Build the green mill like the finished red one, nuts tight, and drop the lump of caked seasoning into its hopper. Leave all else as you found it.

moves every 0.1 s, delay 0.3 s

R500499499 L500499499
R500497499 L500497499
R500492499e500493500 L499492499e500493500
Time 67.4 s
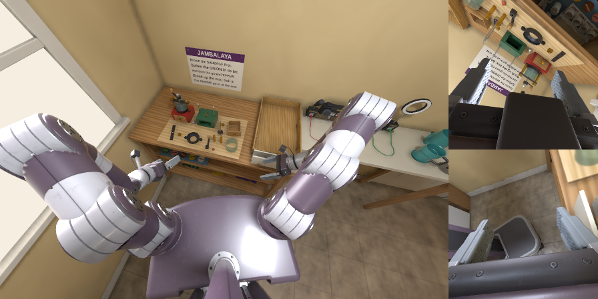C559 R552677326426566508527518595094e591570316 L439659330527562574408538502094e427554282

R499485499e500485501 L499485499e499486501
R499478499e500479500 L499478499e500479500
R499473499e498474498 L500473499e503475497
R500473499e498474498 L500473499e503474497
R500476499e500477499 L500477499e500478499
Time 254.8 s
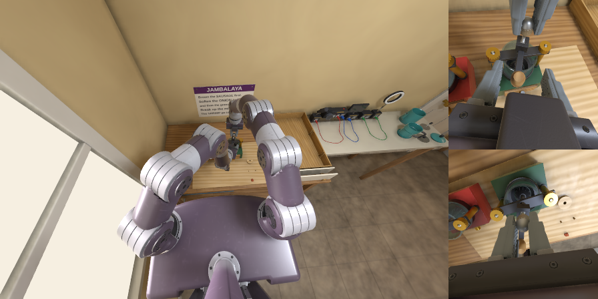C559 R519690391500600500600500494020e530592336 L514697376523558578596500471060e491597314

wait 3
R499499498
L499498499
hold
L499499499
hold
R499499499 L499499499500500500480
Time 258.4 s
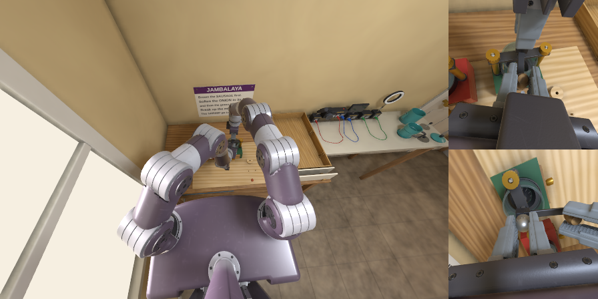C559 R518695392499600500468500405020e530596338 L514697376523557578596500471021e491597314

R499500500500556499500
R499500500500557499500
R499500500501557500500
R500500500501556500500
R500500500501557500500
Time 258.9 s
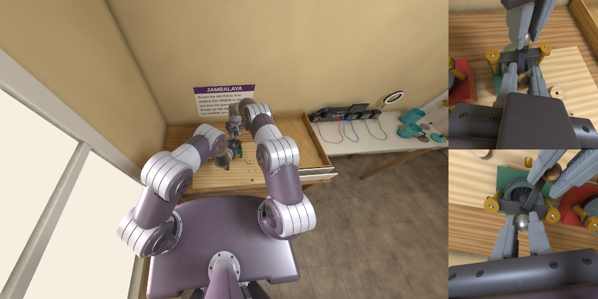C559 R518696392500600500402500478020e530596338 L514697376523557578596500471021e491597314

R500500500501557500500
R500500500500556500500
R500500500500556500500
R499500500500557499500
R499500500501557499500
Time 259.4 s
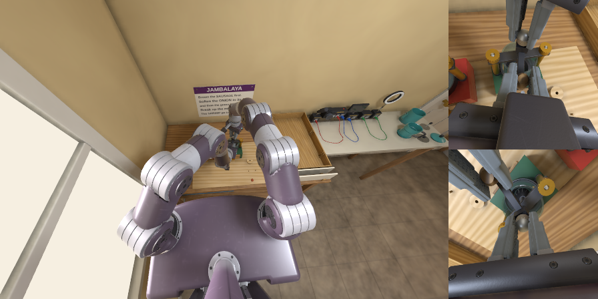C559 R518696392500600500430499572020e530596338 L514697376524557578596500471021e491598314

R500500500501556499500
R500500500501557500500
R500500500501556500500
R500500499501556500500
R499500499500553500500
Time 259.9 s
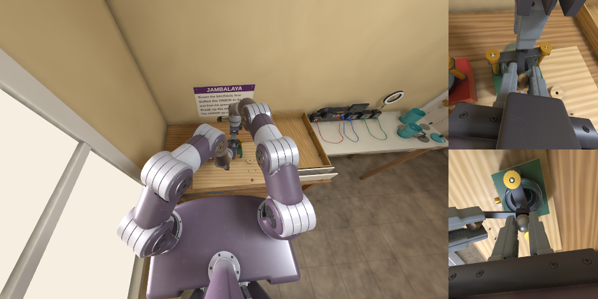C559 R519696392500600500525500597020e530596338 L514697376524557578596500471021e491598314

R499500499500534500500
R499500500500514500500
hold
hold
R499499499
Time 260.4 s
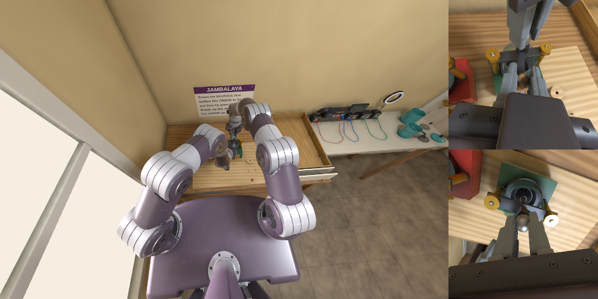C559 R518696392500600500587500549020e530596338 L514697376523558578596500471021e491597314

hold
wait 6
R499499499500500500510
hold
hold
R500499498500486500500
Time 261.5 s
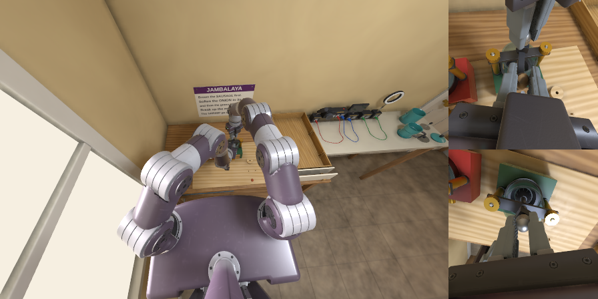C559 R518696392500600500587500548029e530596338 L514697376523558578596500471020e491597314

R500500499500464500500
R500500499501449500500
R500499499501445500500
R500499499500444500500
R499499499500445500500
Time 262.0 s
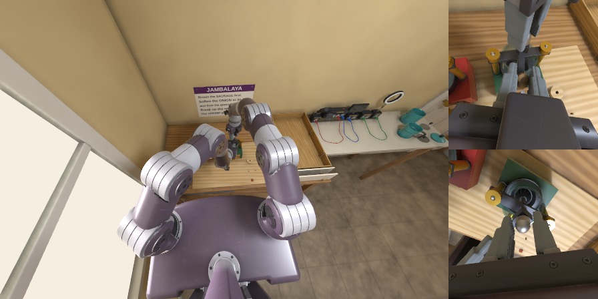C559 R518696392500600500559500581030e530596338 L514697376523558578596500471021e491597314

R499499499500445501500
R499499498500444500500
R500499498500444500500
R500499499500445500500
R500499499500444500500
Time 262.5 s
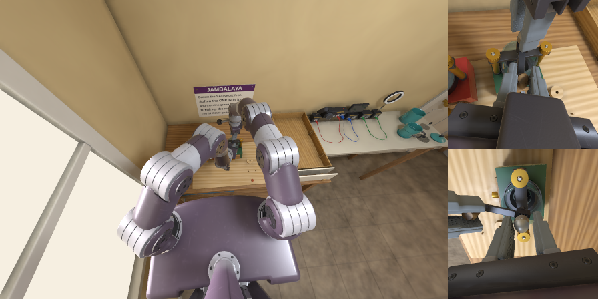C559 R518696392500600501461499592030e530596337 L514697376523558578596500471021e491597314

R499499498500444500500
R499498498500445500500
R499498499500444500500
R500499499500445500500
R500499498500445500500
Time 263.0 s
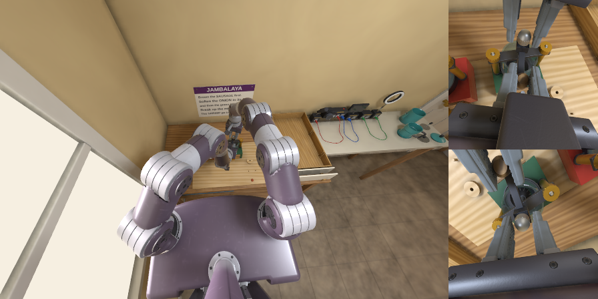C559 R518696392499600501401499515030e530595337 L514697376523558578596500471021e491597314

R500499498500444500500
R499499499500444500500
R499499499500444500500
R499499499500444500500
R500499499500444500500
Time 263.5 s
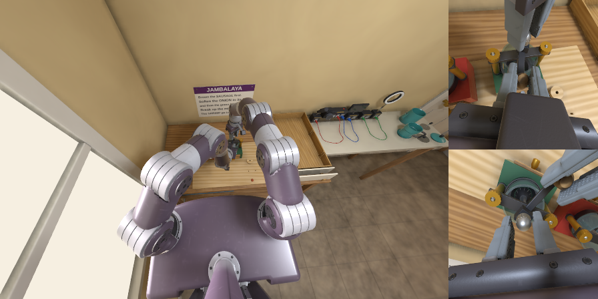C559 R518696392499600500435500424030e530596338 L514697376523558578596500471021e491597314

R500499499500444500500
R499498499501445500500
R499498498501445500500
R499499498500444500500
R500499499500444500500
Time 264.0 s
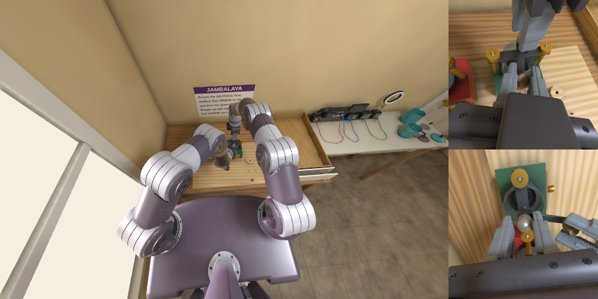C559 R518696392500600500531500405030e530596338 L514697376523558578596500471021e491597314

R500499499500444501500
R500498499500445501478
R499499499500459500500
R499499499500480500500
hold
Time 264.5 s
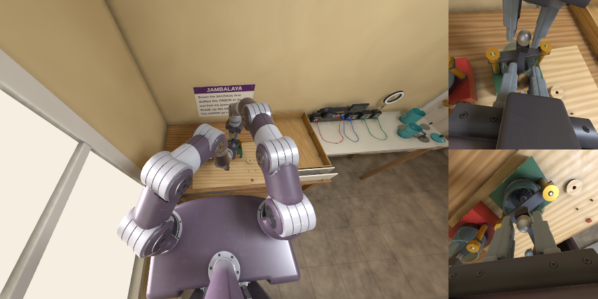C559 R519696392499600500597500477028e530596338 L514697376523558578596500471021e491597314

hold
R500499498500515500500
R500499498500536500500
R499499499500551499500
R499499499500556499500
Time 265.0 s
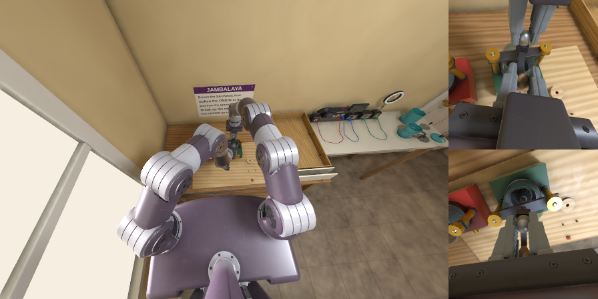C559 R518696392499600500599501487019e530596338 L514697376523558578596500471020e491597314

R499499499500555499500
R499499499500555500500
R499499499500555500500
R499499499500556500500
R499499499500557499500
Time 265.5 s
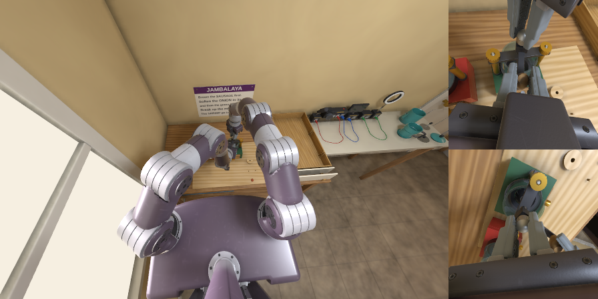C559 R518696392499600500544500410019e530596338 L514697376523558578596500471021e491597314

R499499499500556499500
R499499499500555500500
R499500500500556500500
R499500500500556500500
R499500500501556500500
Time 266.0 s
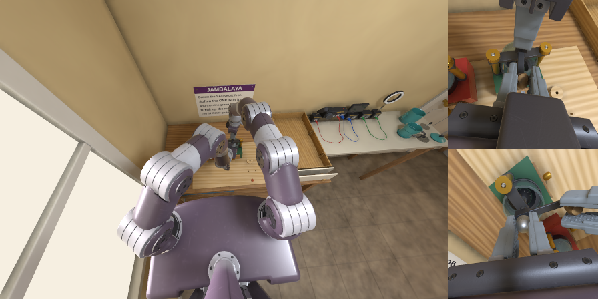C559 R518696392500600500447500415019e530595338 L514697376523558578596500471020e491597314

R500500500501555500500
R500500500500555500500
R500500500500557500500
R500500500501556500500
R500500500501555499500
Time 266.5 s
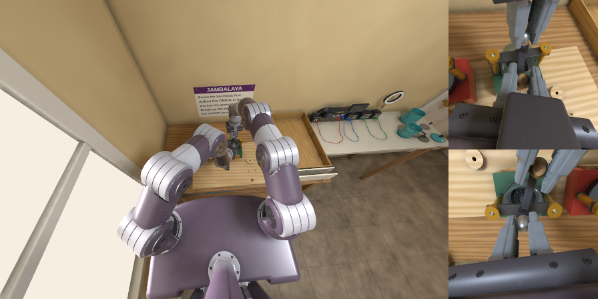C559 R518696392500600500400500501019e530596338 L514697377524557578596500471021e491598314

R500500500500556499500
R500500500500556500500
R500500500501556500500
R500500500501555499500
R500500500500556499500
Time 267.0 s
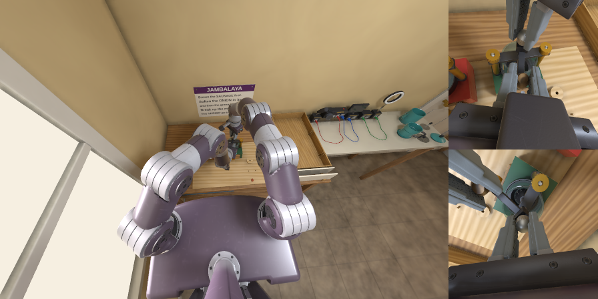C559 R518696392500600500449500586019e530596338 L514697376524557578596500471021e491598314

R500500499500555500500
R501500499501556500500
R501500499501556499500
R500500499500556499500
R500500499500541499500
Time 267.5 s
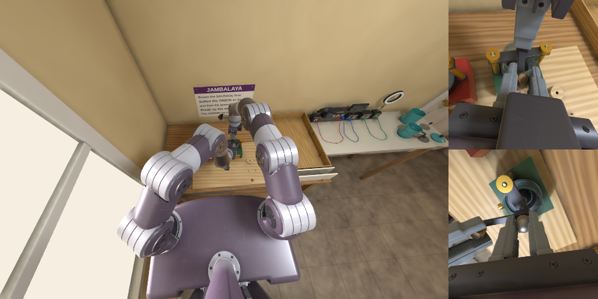C559 R518696392500600500546500589019e530596338 L514697376524558578596500471021e491597314

R500500499500520500500
hold
hold
R500499498500500500511
hold
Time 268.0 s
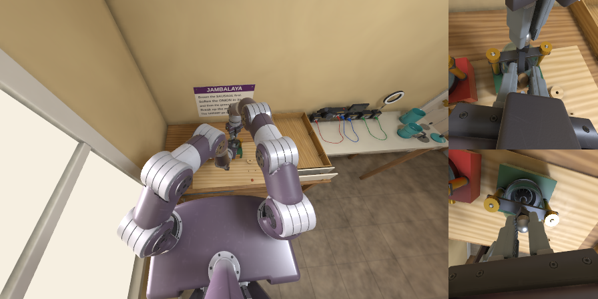C559 R519696392500600500588500548019e530596338 L514697376523558578596500471020e491597314

hold
R499499499
hold
R499499499501486500500
R500499499501464500500
R500499498500449500500
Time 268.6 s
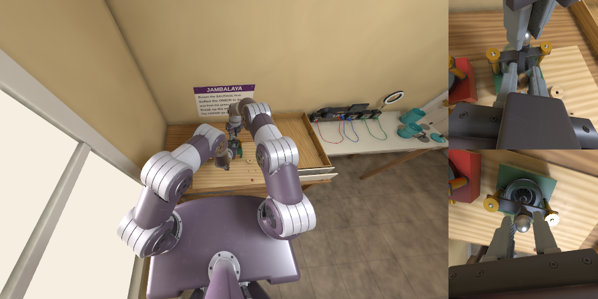C559 R518696392500600500588501548030e530596338 L514697376523558578596500471020e491597314

R500499498500445500500
R499499499500444500500
R499498499500444500500
R499498499500444500500
R500499498500444500500
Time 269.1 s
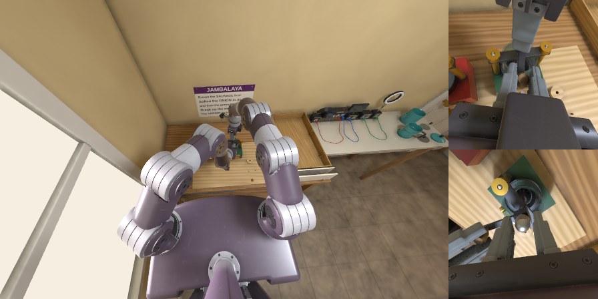C559 R518696392500600500522500598030e530596338 L514697376523558578596500471020e491597314

R500499498500444500500
R500499499500444501500
R500499499500444501500
R500499499500444500500
R499498499500444500500
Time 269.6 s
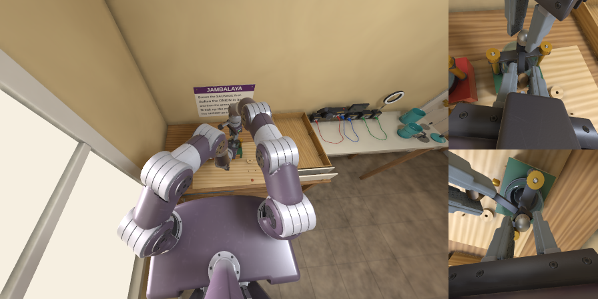C559 R518696392500600501428499569030e530595338 L514697376523558578596500471020e491597314

R499498499500445500500
R499499498500444500500
R500499498500444500500
R500499498500444500500
R500499499500444500500
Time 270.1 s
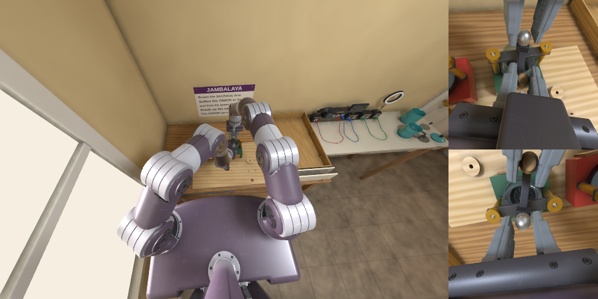C559 R518696392499600500403499475030e530595338 L514697376523558578596500471020e491597314

R499499499500445500500
R499499499500444500500
R499499498500444500500
R500499498500444500500
R500499498500444501500
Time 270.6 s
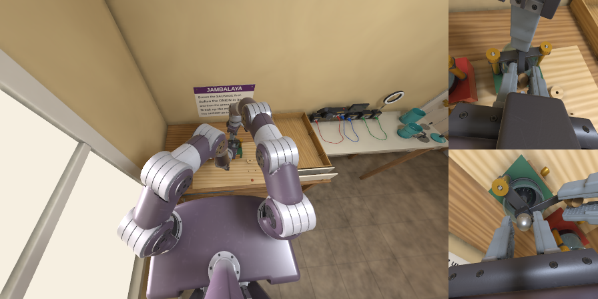C559 R518696392500600500471500404030e530596338 L514697376523558578596500471020e491597314

R500499499500445501500
R500499499501445500500
R499499499501444500500
R499499498500444500500
R500498499500445500478
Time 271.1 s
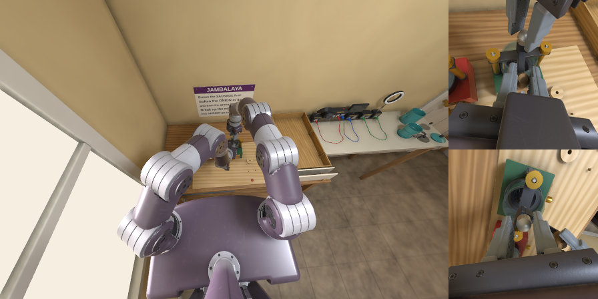C559 R519696392500600500566500425030e530596338 L514697376523558578596500471020e491597314

R500498499500459500500
R500499499500480500500
hold
hold
R499499499500514500500
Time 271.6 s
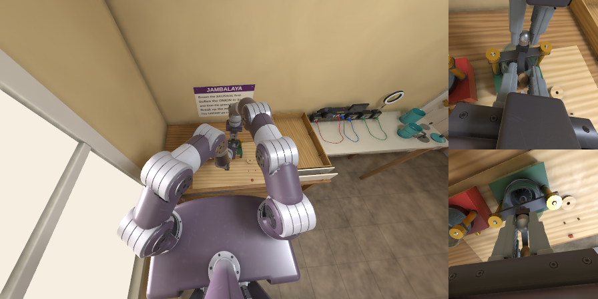C559 R518696392500600500600500494019e530596338 L514697376523558578596500471020e491597314

R499499499500536500500
R500499499500551500500
R500499499500555500500
R499499499500556499500
R499499499500555499500
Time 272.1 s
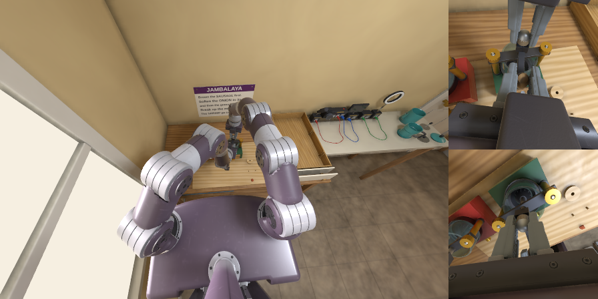C559 R518696392499600500588500453019e530596338 L514697376523558578596500471020e491597314

R499499499500556499500
R500499499500555500500
R500499499500555500500
R499499499500556500500
R499499499500556499500
